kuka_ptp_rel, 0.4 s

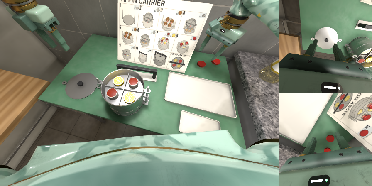R joints 84 59 -60 97 134 -135 -34, 507 -362 129, -1 1 -100, 88 48 0, 64. L joints 122 51 -102 95 143 -115 60, 519 288 196, 0 0 -100, -36 -93 0, 52. Torso joints 271. Base. Camera 157 -5 436, 46 -4 -89, -8 -100 0

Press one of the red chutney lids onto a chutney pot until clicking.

R: PTP_REL {A1 -9.85, A2 -4.53, A3 7.48, A4 -15.30, A5 -15.19, A6 7.21, A7 -19.11}
R: GRIP(64.3)
L: PTP_REL {A1 0.08, A2 0.03, A3 0.00, A4 0.05, A5 0.05, A6 -0.04, A7 0.04}
